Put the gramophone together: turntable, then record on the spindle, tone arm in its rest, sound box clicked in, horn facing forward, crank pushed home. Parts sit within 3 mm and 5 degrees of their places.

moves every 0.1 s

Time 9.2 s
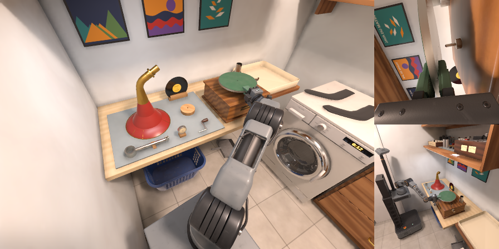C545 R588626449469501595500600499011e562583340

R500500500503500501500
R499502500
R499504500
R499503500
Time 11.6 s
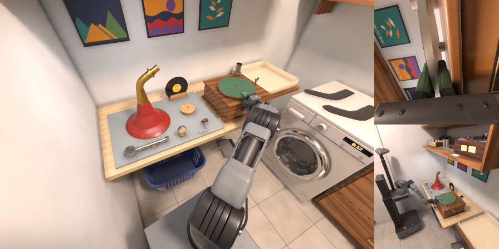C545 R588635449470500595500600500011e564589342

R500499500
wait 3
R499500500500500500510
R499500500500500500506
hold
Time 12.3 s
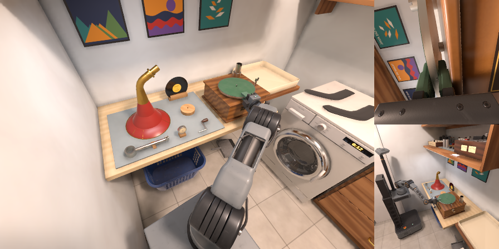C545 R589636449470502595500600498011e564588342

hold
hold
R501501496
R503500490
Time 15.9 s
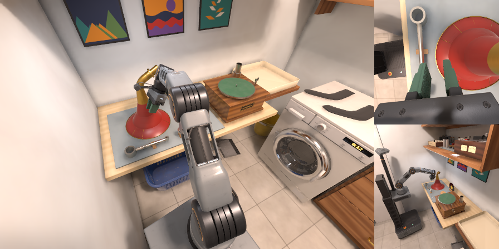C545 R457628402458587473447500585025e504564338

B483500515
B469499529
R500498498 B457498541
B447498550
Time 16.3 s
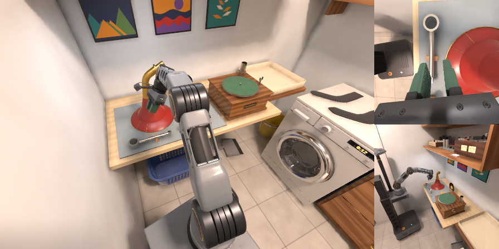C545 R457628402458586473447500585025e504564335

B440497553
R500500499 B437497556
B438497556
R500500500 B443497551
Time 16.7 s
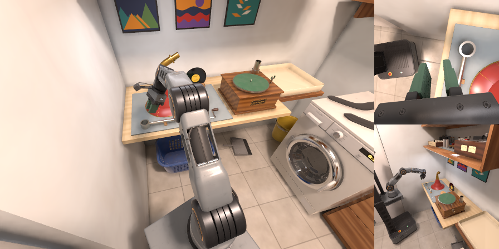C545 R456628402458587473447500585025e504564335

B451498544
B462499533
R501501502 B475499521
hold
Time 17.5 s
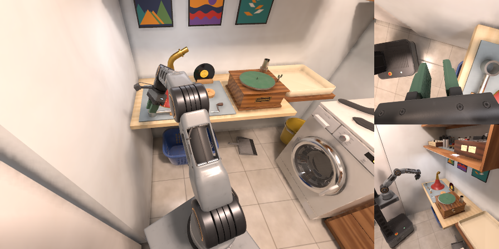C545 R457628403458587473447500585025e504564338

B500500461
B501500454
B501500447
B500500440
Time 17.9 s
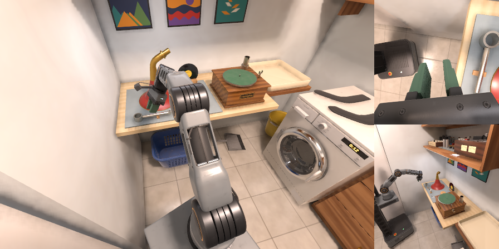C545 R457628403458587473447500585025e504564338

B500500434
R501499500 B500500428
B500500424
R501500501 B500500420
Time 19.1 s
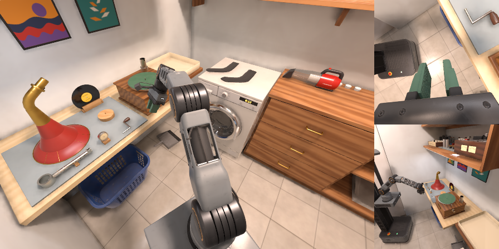C545 R457628403458586473447500585025e504564338

B500499431
B500499437
B500499444
R499500500 B500499450
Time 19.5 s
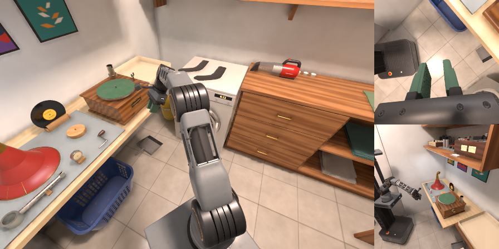C545 R457628403458586473447500585025e504564338

B500499458
B499499466
R499500499 B499499475
B500499484
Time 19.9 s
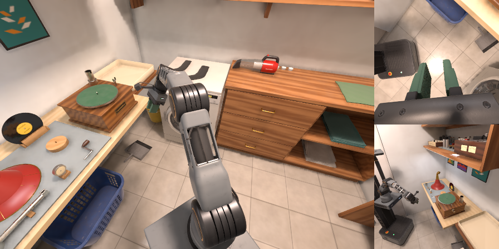C545 R457628403458586473447500585025e504564338

R499500499 B501499492
B507499499
B521499501
B533500504
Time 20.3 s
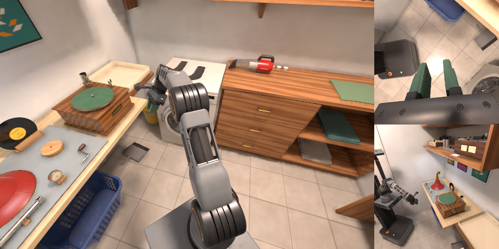C545 R457627403457587474447500585025e503564339

B537500507
B528500507
B514500506
B508500509
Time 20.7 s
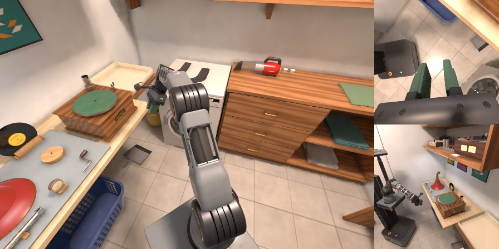C546 R457628402458586473447500585025e504564337

B513500512
R499501502 B523500521
R498502502 B533501533
B542502544
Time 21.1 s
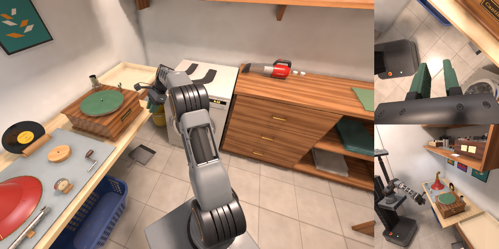C545 R457628403457586473447500585025e503564338

R498500500 B549503551
B555503556
B561504560
R499500500 B566505564
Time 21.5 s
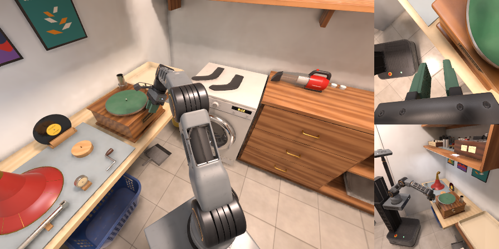C545 R456628402457586473447500585025e503564338

B570505567
B571505567
B571505566
R500500499 B570505565
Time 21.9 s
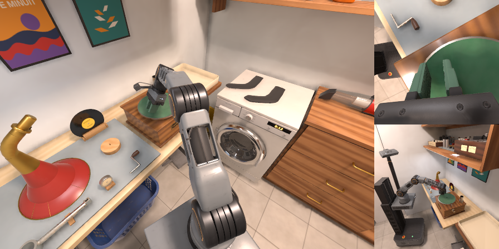C545 R456628402458586473447500585025e503564338

B568505562
B565505559
B560504553
B553503546
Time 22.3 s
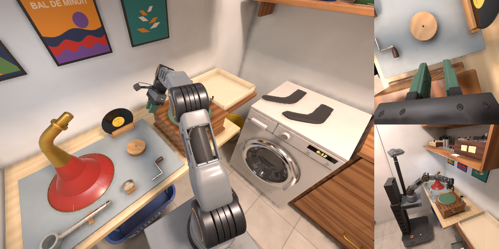C545 R456628402458587473447500585025e504564337

B546503539
B538502533
R501500500 B529502525
B520502516
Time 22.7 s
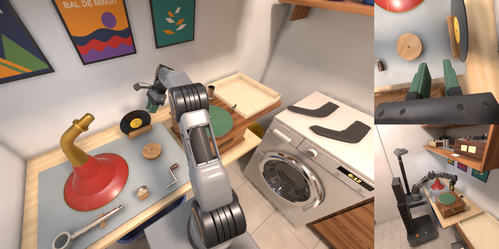C545 R457628402458587473447500585025e504564337

R502499500 B510501508
hold
hold
hold
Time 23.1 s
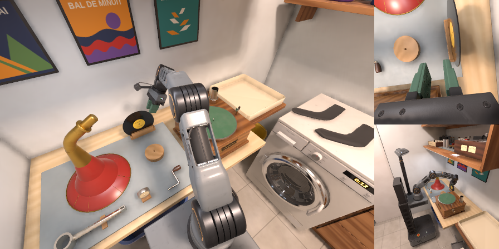C545 R457628403458587473447500585025e503564338

hold
hold
hold
hold
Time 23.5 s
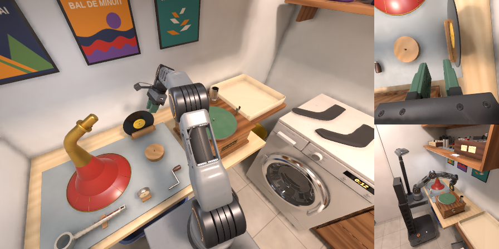C545 R457628403458587473447500585025e504564338

hold
hold
R499500501 B500500500
R494502505501500500500
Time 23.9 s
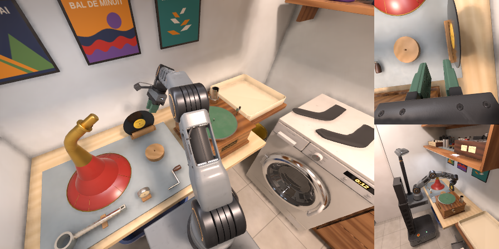C545 R457628403458587473447500585025e503564338

R488504510501500501500
R481506515502500502500
R477508517503500502500
R479512511501500501500
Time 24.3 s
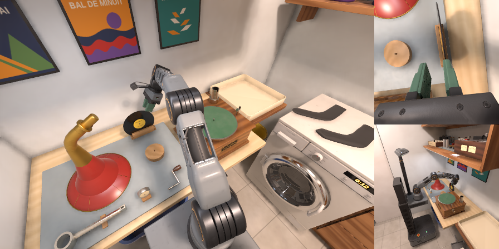C545 R451630407456586475447497585025e500571342

R485515503499500499500
R490515498498500499500
R493512496498500499500
R497507498
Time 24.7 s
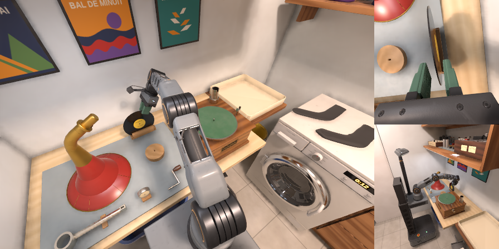C545 R444636408457586473447500585025e497577344

hold
hold
R500500500500500500476
hold
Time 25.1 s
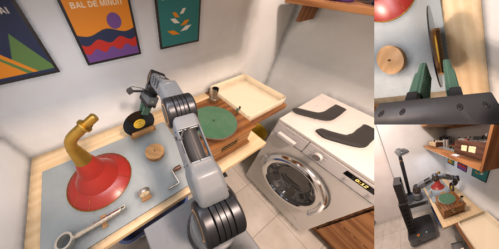C545 R444637408457586473447500585025e497577345

hold
hold
hold
hold
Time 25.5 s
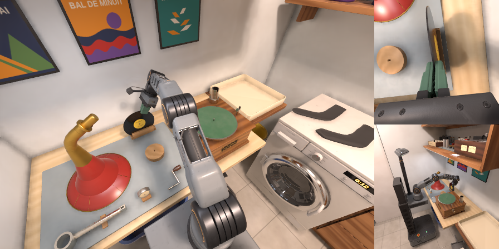C545 R444637408457586473447500585002e497577345

hold
hold
R501491498501500501500
R502481496502500502500
R504471495504500502500
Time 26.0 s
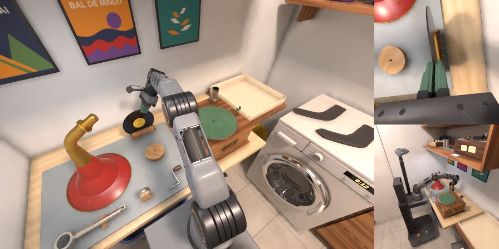C545 R445633408456586475447498585002e497574343

R506467493504498501500
R515464485504492493500
R525465477503485484500
R529465473502478478500
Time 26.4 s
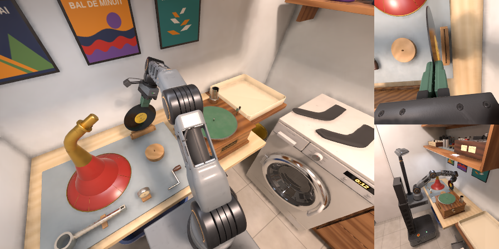C545 R451619402468591476437498578002e499564336

R529467473501473474500
R531469474499471472500
R533472475497473470500
R537475477496476468500
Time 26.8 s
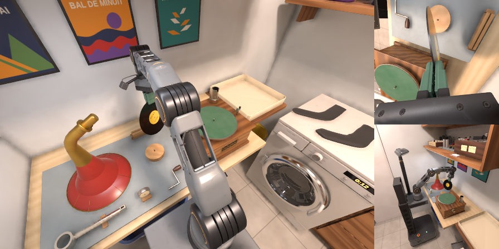C545 R462607392509596472418523552002e496559330

R539478480497478466500
R543484483497480464500
R546492488497481464500
R550505494497481465500
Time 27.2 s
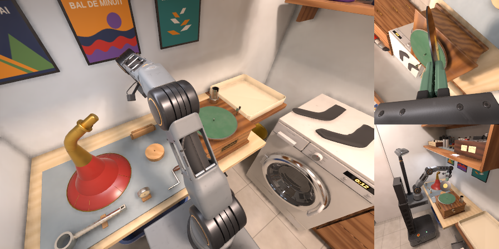C545 R479600384561577479427564525002e495554323

R553517498498480466500
R554528500498480470500
R552533502498480475500
R548533504498479477500
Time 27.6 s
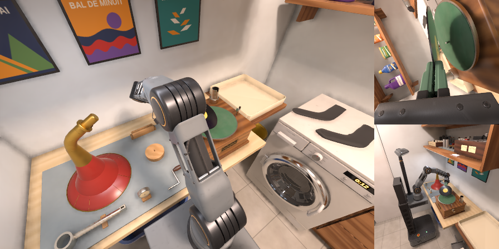C545 R505610383593537503463593504002e498550319

R542529505499478479500
R530521504500482484500
R517511503500487489500
R507505502500493494500
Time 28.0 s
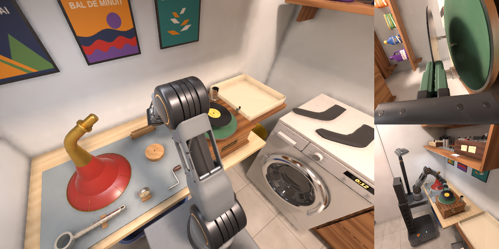C545 R518618385595515528486599496002e500550320

R502502501500497498500
hold
hold
hold
R500502500
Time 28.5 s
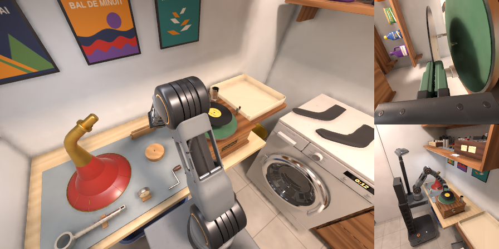C545 R518619385594513530487599496002e500550320

R501504500
R501505500
R501506500
R501506499
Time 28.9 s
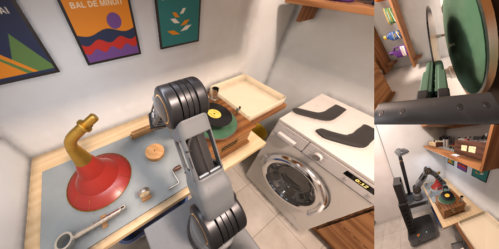C545 R519621385594513530487599496002e499551321

R501505500500500499500
R501505500
R501505500
R501505500
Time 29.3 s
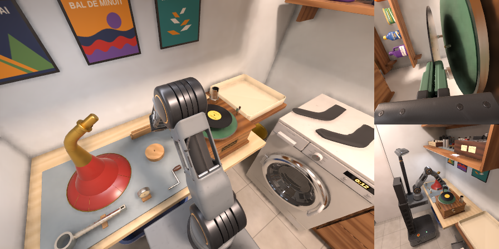C545 R519623385594513530488599496002e499552322

R500505500
R500506500
R501506499
R501505499501500499500
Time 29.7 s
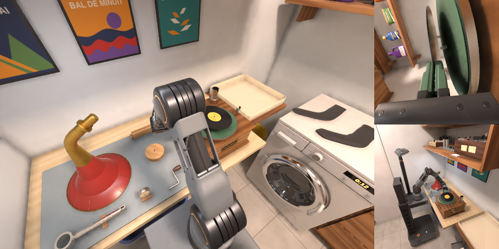C545 R520626385594513530488599496002e498553324

R501505500
R500505500
R500505500
R498504498
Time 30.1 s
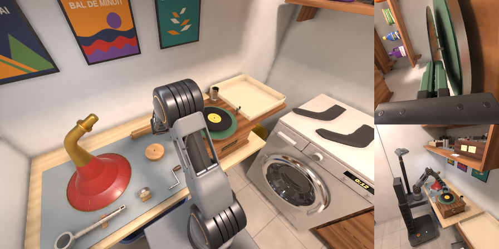C545 R520628385595512530489599497002e497554325

R497503498
R499502499
R501501501
R501500501
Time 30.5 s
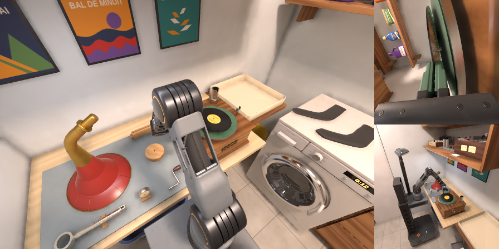C545 R519629384595512530489599497002e497555325

hold
R500499500500500500500
hold
R500500500500500500511
hold
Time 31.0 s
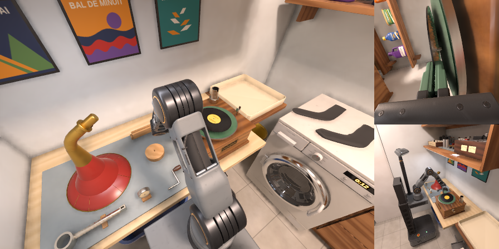C545 R519629384595512530488599496002e497555325

hold
hold
hold
hold
R499500500
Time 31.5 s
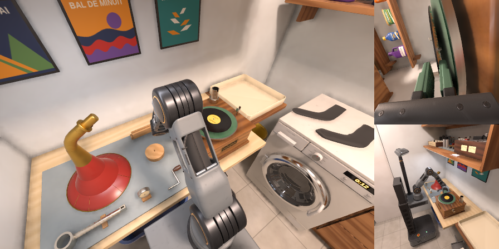C545 R519629384595512530489599496013e497555325

R493500497
R485499495500500500540
R478499492500500500540
R473499488499499501540
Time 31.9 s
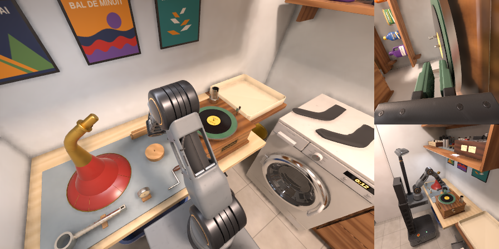C545 R515629383595512530489599497013e494555324

R465500479494495506540
R458500469490490510540
R454504461487487514540
R452510459484485515540
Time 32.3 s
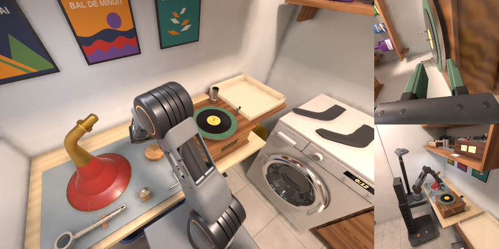C545 R497629371588528539477596482040e491550313

R451515458482484516538
R451518457482484516500
R450519456482484516500
R450519456482484515500
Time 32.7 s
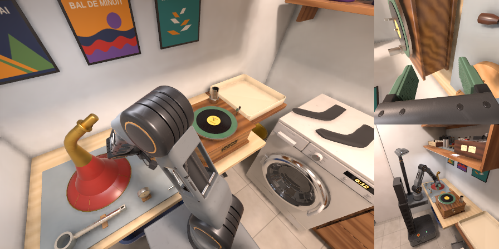C545 R479635355571553547466583456071e491545300

R450518456483484515500
R450516456483484516500
R450515455484484516500
R449514454484484515500
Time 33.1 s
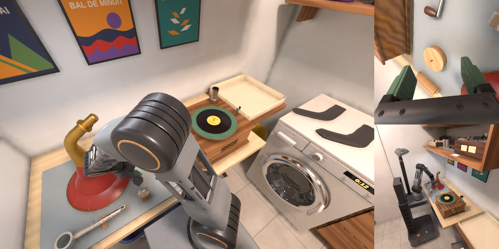C545 R455643333542580544464559427078e490543292

R449514453484483515500
R450513452485483515500
R451512452485484516500
R451511452485484516500
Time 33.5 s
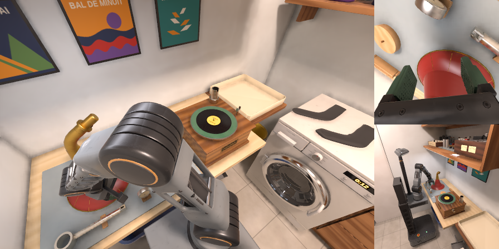C545 R434649313515594532474535410078e488544287

R450511452486484516500
R450512451487484516500
R449512452488485516500
R450512453489485517500
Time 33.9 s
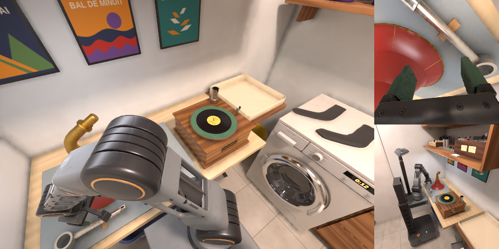C545 R416653295491598516488515402078e481547283

R453512455491486517500
R457510458492488515500
R467507468494491512500
R478504478496494509500
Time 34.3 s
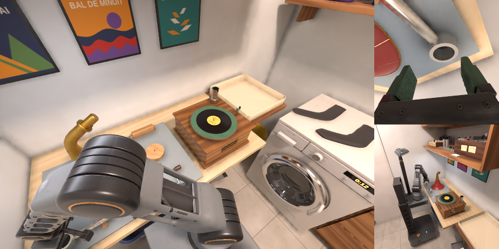C545 R396658276467594500506502400078e474553278

R489501489498497505500
R496500497
hold
hold
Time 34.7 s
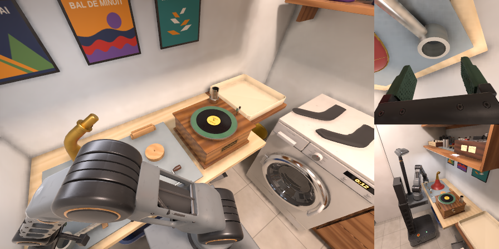C545 R393658273463593497508500400078e473554278

R501505501
R501511501
R502517501
R504520501
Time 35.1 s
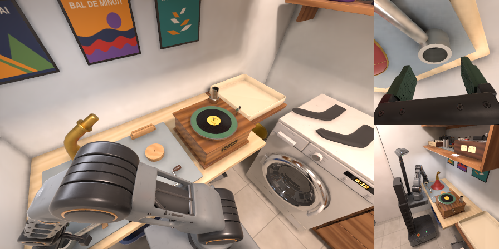C545 R393662273463593497508500400078e471555278

R504520501
R502517500
R501514500
R500510500
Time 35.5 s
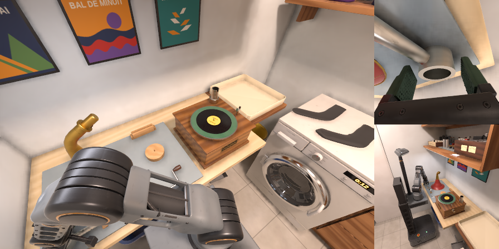C545 R394669273463593497508500400078e467559277

R500506500
R500502500
hold
R500499500500500500460
R500499500500500500460
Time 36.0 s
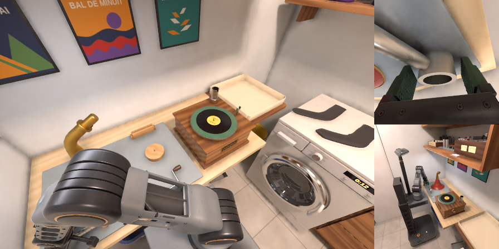C545 R394672273463593497508500400078e466559277

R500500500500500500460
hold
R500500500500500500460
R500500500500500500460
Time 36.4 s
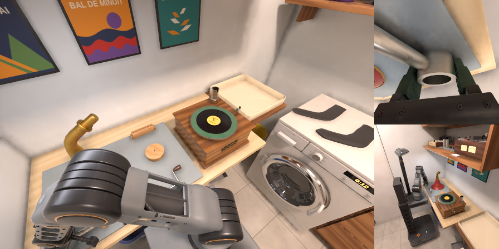C545 R394672273463593497508500400056e466559277

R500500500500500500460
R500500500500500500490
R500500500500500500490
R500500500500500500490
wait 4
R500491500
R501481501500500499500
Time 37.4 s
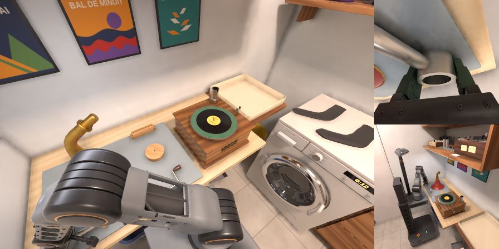C545 R394671273463593497508500400056e467559277

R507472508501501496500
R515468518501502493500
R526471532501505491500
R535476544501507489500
